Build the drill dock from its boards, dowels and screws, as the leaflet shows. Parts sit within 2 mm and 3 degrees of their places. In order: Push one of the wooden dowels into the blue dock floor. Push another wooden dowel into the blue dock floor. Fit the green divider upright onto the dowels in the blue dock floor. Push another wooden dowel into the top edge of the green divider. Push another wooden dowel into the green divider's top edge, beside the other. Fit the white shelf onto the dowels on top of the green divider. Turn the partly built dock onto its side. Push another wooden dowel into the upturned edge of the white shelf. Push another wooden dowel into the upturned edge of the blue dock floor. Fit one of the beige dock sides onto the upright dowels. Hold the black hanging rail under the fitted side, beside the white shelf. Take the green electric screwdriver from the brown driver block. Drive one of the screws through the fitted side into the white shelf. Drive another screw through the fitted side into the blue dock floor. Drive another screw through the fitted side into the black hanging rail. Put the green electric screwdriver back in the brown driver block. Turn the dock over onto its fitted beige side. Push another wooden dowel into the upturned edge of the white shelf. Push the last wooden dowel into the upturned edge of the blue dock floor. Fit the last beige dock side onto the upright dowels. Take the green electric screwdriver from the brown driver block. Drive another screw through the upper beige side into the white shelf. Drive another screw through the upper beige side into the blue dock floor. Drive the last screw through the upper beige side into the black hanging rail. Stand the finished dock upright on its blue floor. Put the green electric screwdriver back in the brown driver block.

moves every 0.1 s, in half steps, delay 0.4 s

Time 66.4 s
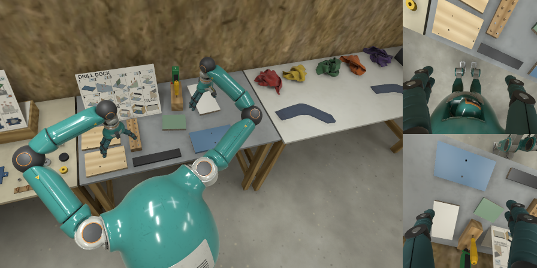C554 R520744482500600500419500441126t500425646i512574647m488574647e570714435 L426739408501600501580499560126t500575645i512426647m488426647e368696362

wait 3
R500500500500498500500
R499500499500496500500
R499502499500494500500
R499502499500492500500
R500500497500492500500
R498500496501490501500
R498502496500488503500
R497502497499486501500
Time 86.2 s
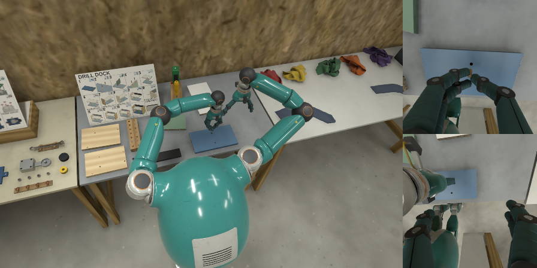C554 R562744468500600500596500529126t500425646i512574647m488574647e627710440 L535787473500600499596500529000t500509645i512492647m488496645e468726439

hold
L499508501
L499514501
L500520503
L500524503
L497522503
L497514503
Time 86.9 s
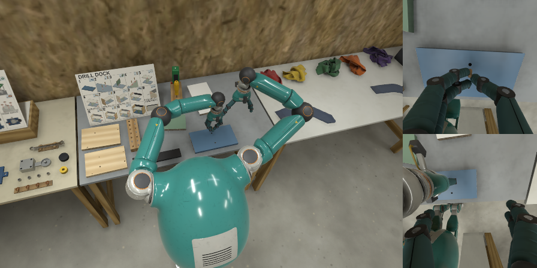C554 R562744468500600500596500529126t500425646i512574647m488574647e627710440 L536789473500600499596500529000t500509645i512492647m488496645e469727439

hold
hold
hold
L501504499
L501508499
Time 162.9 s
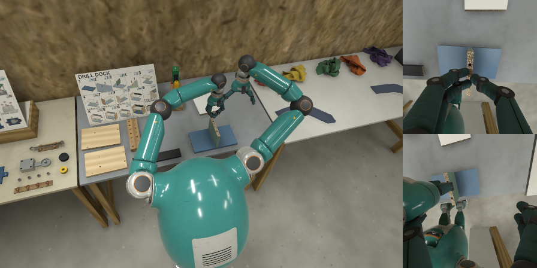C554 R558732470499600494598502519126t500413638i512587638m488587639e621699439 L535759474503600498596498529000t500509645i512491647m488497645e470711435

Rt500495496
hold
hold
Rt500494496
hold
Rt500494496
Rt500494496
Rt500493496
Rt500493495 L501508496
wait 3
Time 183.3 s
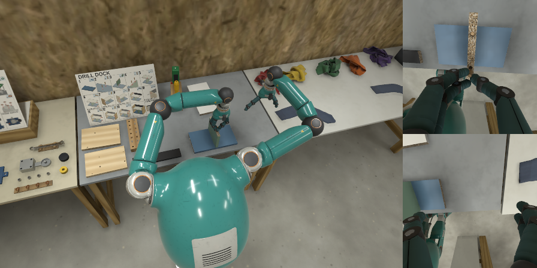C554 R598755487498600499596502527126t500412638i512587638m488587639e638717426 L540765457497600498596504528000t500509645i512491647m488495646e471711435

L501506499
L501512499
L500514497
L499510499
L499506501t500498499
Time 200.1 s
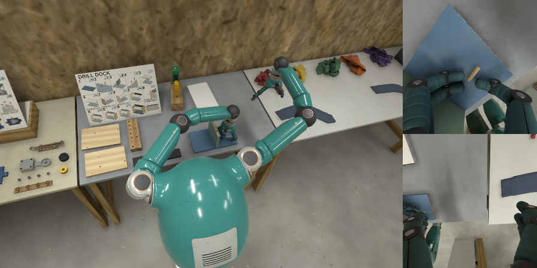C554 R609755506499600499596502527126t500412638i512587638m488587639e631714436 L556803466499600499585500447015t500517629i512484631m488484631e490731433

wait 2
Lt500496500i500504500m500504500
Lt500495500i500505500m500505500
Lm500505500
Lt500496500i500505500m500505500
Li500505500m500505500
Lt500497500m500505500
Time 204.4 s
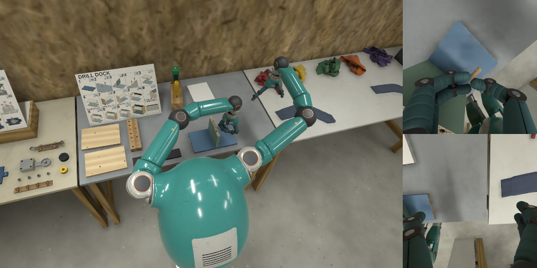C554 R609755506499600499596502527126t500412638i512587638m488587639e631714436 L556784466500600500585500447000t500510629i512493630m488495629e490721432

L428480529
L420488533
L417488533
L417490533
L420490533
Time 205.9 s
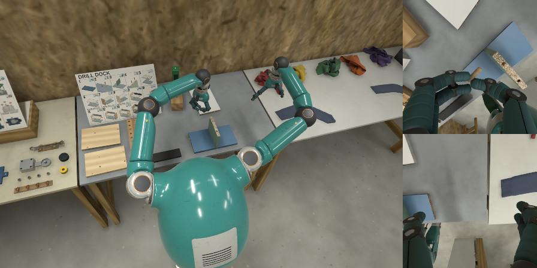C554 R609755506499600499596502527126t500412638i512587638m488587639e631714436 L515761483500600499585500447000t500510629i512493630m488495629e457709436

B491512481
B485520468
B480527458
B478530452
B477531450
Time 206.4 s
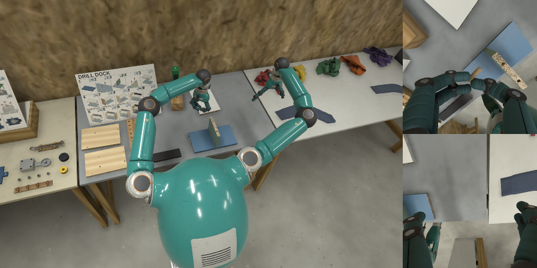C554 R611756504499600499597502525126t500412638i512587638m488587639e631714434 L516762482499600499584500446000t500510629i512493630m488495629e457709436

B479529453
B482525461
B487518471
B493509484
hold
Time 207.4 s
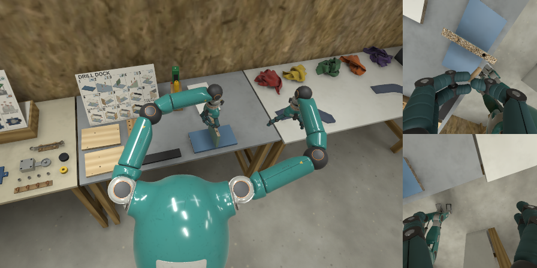C554 R625755457498600500600502501126t500412638i512587638m488587639e628714383 L528761458499600500568500427000t500510629i512493630m488495629e461709428

hold
hold
hold
L493502505506506505500
L487502512512512511500
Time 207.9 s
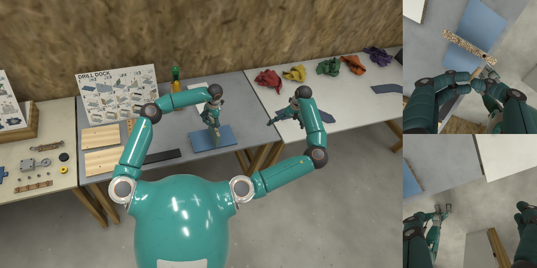C554 R626755457498600500600502502126t500412638i512587638m488587639e629714384 L528761459499600500568500427000t500510629i512493630m488495629e461709428

L482496514515516513500
L482490514516520515500
L482486511519522517500
L485482511519522517500
L488476508521522519500
L489474506522524520500
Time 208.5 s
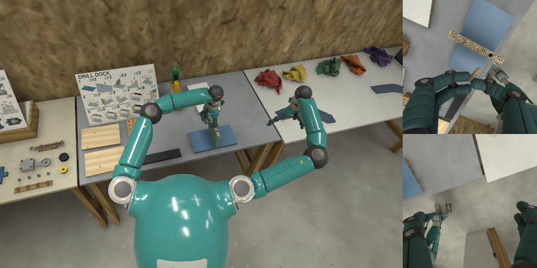C554 R625755457498600500600502502126t500412638i512587638m488587639e628714384 L526761461493600507562510422000t500510629i512493630m488495629e461707427

L493472505524526521500
L496474504524526521500
L497476503522524520500
L500478503521524519500
L501482501519522517500
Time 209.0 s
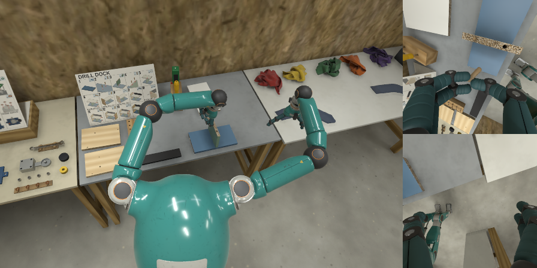C554 R625755457498600500600502502126t500412638i512587638m488587639e628714384 L521756464481594529541535415000t500510629i512493630m488495629e461701424

L504486498518520516500
L504488498516518515500
L504492498515516513500
L504492498513514512500
L504492498512514511500
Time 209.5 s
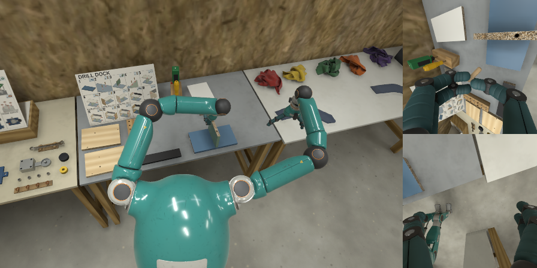C554 R625755457498600500600502502126t500412638i512587638m488587639e628714384 L521749465474581553513557419000t500510629i512493630m488495629e463695420

L504494498512514511500
L504496498512512511500
L505496497512512511500
L505498497512514511500
L507498498512514511500e500508506
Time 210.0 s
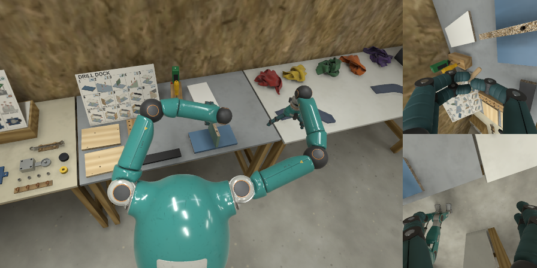C554 R625755457498600500600502502126t500412638i512587638m488587639e628714384 L522746465474569568493569428000t500510629i512493630m488495629e464691417

L507498498512512511500
L508500497512514511500
L508500497513514512500
L508502494513514512500
L510502495513516512500
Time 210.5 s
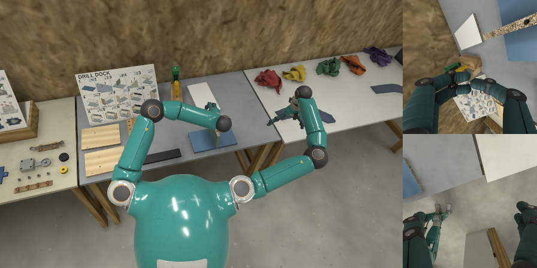C554 R625755457498600500600502502126t500412638i512587638m488587639e628714384 L523744465477558578477575438000t500510629i512493630m488495629e465690416

L511504497515518513500
L511506497516518515500e506510505
L515510495519522517500e508520512
L517514493522524520500e512514505
L519516493522524520500
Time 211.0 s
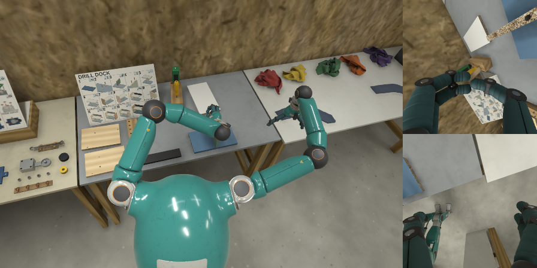C554 R625755457498600500600502502126t500412638i512587638m488587639e628714384 L526744464482545588461578452000t500510629i512493630m488495629e467690414

L521518492522526520500
L521522492524526521500
L522524493524526521500
L522528493522526520500
L522532493521524519500
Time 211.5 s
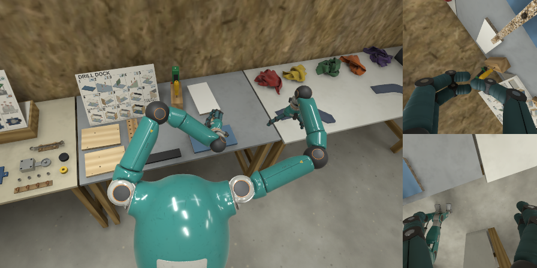C554 R625756457498600500600502502126t500412638i512587638m488587639e628714384 L531747463495525597440577477000t500510629i512493630m488495629e470692415

L518544495518520516500
L512554495513514512500
L507550498507508507500
L503538500
L500520500
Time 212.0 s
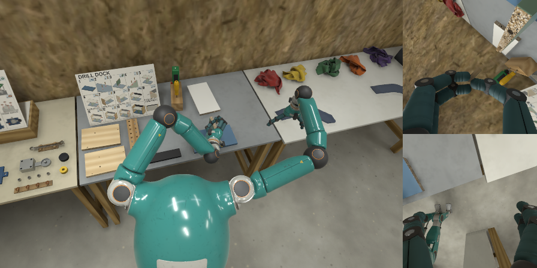C554 R625755457498600500600502502126t500412638i512587638m488587639e628714384 L537754461516505599425565509000t500510629i512493630m488495629e478696413

hold
hold
hold
L501502499
L500504497
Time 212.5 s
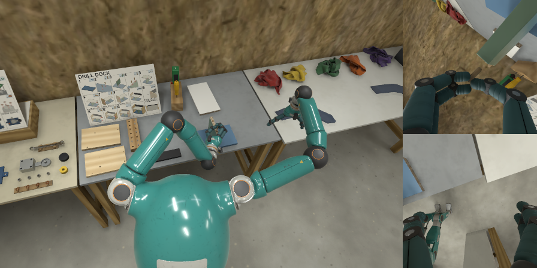C554 R625755457498600500600502502126t500412638i512587638m488587639e628714384 L539764460523499597422560519000t500510629i512493630m488495629e484704414

L500508497
L500510497
L500508497
L500506497
hold
hold
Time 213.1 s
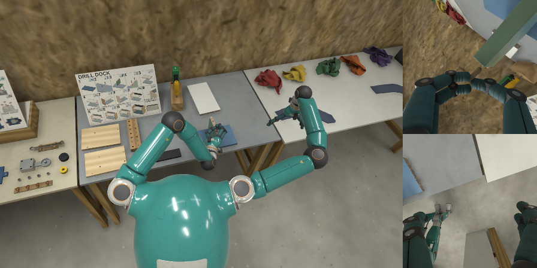C554 R625755457498600500600502502126t500412638i512587638m488587639e628714384 L539766460523500597422560519000t500510629i512493630m488495629e485704414

hold
L501502501
hold
L500504500
L500506500
L500508500
L500506500
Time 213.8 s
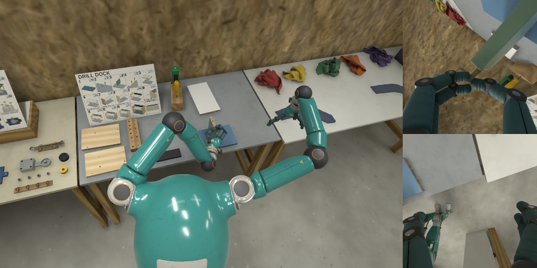C554 R625755457498600500600502502126t500412638i512587638m488587639e628714384 L539767459523499597422560519000t500510629i512493630m488495629e485705414

L500504500
hold
L500502500
hold
hold
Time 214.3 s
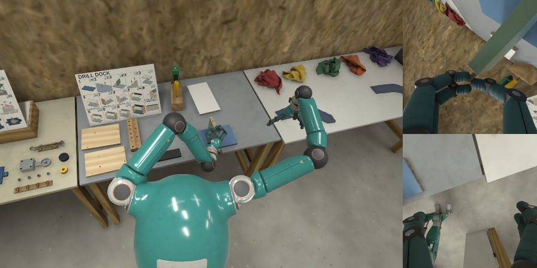C554 R625755457498600500600502502126t500412638i512587638m488587639e628714384 L539768459523500597422560519000t500510629i512493630m488495629e486707414

Lt500499500
Lt500499500i500501499
Lt500501500i500499500m500499500
Lt500503500i500498500m500497500
Lt500504500i500496500m500496500
Lt500505500i500495500m500495500
Lt500506500i500493500m500491501
Li500494500m500492501
Lm500493501
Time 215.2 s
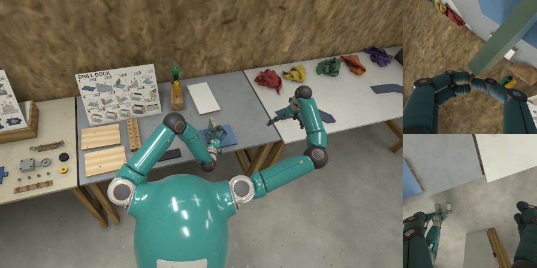C554 R625755457498600500600502502126t500412638i512587638m488587639e628714384 L539769459523500597422560519001t500511629i512491630m488494629e486707414

hold
hold
hold
hold
hold
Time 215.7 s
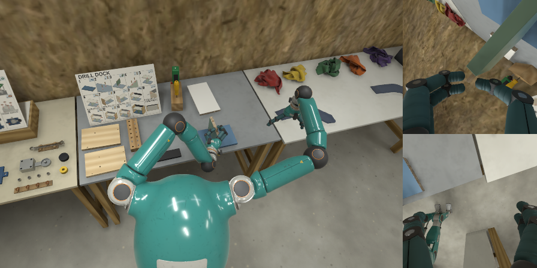C554 R625755457498600500600502502126t500412638i512587638m488587639e628714384 L539769459523500597422560519017t500518629i512484630m488484630e486707414

L500478500
L499454501
L492448500498494493500
L483452498496488486500
L474466499495480482500
L469482499493474478500
L465492501491472474500
L465492501493470469500
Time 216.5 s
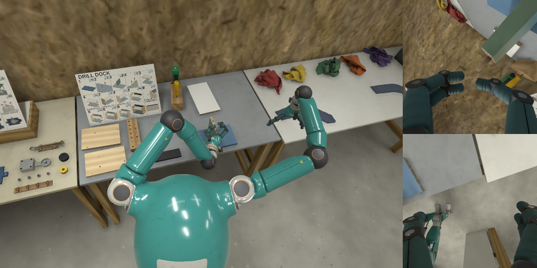C554 R625755457498600500600502502126t500412638i512587638m488587639e628714384 L539761459521500598423561517018t500518629i512483630m488483630e483701413

L466490502493468469500
L469490502491468471500
L472492502491468471500e495500503
L475492501491468471500e500494497
L479490503491468471500e504486490
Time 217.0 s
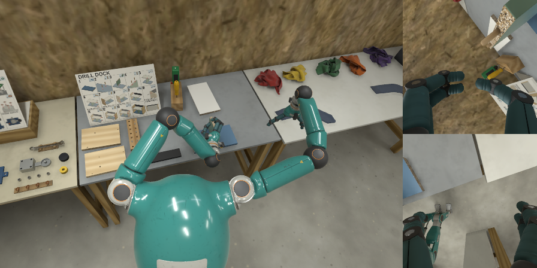C554 R625755457498600500600502502126t500412638i512587638m488587639e628714384 L529756459499504600437578496018t500518629i512483630m488483630e479701415

L482490502491470471500e500486492
L485492502493472472500e496494499
L486492504494474476500e497492497
L490494502493480481500e502488491
L494494500496482483500e501492493
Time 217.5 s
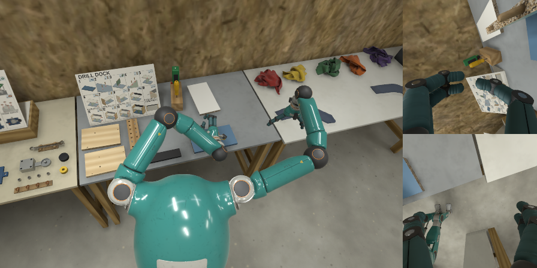C554 R625755457498600500600502501126t500412638i512587638m488587639e629714384 L521753460472517594466590473018t500518629i512483630m488483630e478700416

L496494502496484486500
L497496503495486488500
L497498503495488488500
L497498500496488486500
L497496500498488487500
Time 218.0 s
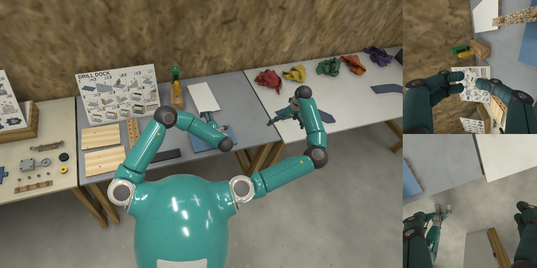C554 R625756457498600500600502502126t500412638i512587638m488587639e628714384 L517752460457531585494593463018t500518629i512483630m488483630e477698415

L499496501497486489500
L500498503497486489500
L501498501497488489500e503494494
L500498500497488489500
L500496500496488486500e504490493
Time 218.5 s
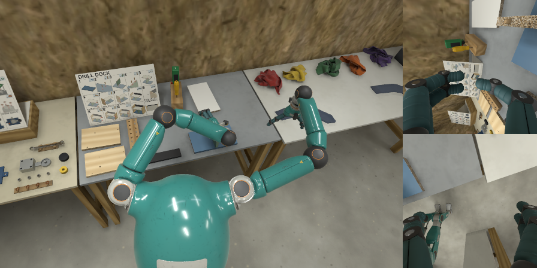C554 R625755457498600500600502502126t500412638i512587638m488587639e628714384 L517751460451540578510591460018t500518629i512483630m488483630e476698416

L501498501496488486500
L501496501497486489500
L501498501497488489500
L503498503495488488500
L503498503495486488500
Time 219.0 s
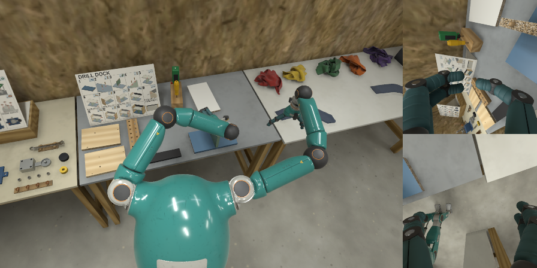C554 R625755457498600500600502501126t500412638i512587638m488587639e628714384 L516751460447548570525587459018t500518629i512483630m488483630e477698415

L504498501497486489500
L506498500498488487500
L506498500496488486500
L506498503495484485500
L509498502496482483500
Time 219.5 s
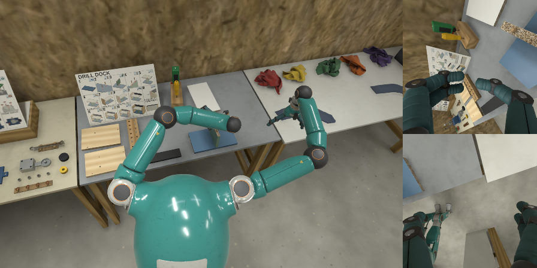C554 R625755457499600500600501502126t500412638i512587638m488587639e628714384 L517750461445557561540582459018t500518629i512483630m488483630e477699415

L511498502496480480500
L514498502493478478500
L518500500491474474500
L523500499491470471500
L527502500491468471500
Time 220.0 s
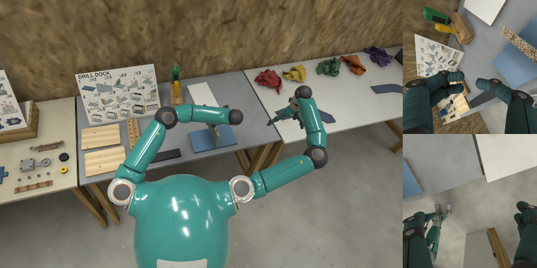C554 R625755457499600500600501502126t500412638i512587638m488587639e628714384 L519750461446567551557574464018t500518629i512483630m488483630e478701416

L528502501491468471500
L531504498493470469500
L531506498493470469500
L532508497491470471500
L532510497491470471500
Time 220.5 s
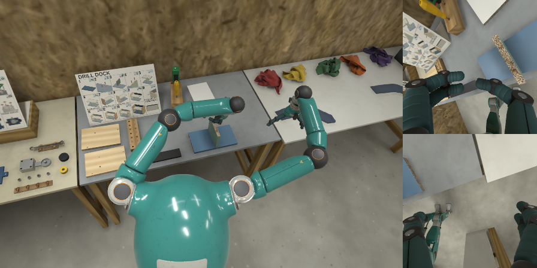C554 R625755457499600500600501502126t500412638i512587638m488587639e628714384 L524750460454583531581554477018t500518629i512483630m488483630e482705416

L532514497491470471500
L527514497491470471500
L520514496493474475500
L514514496495478479500
L508516497493480481500
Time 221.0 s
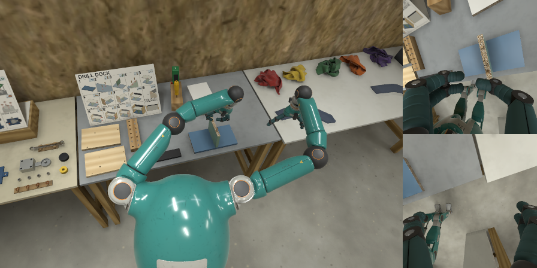C554 R625755457499600500600501502126t500412638i512587638m488587639e628714384 L534752459473595513596528500018t500518629i512483630m488483630e485709416

L505518497495482482500
L501524499498488487500
L500528500498494493500
L500518500498496496500
hold
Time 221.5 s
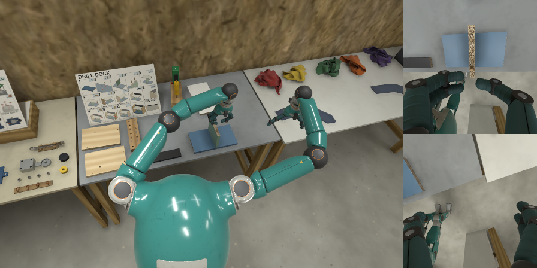C554 R625755457498600500600502502126t500412638i512587638m488587639e628714384 L539757458493600502597506522018t500518629i512483630m488483630e479711421

hold
hold
L500502500t500502503i500498503m500498503
Lt500514512i500486511m500486511
Lt500534519i500465518m500466518
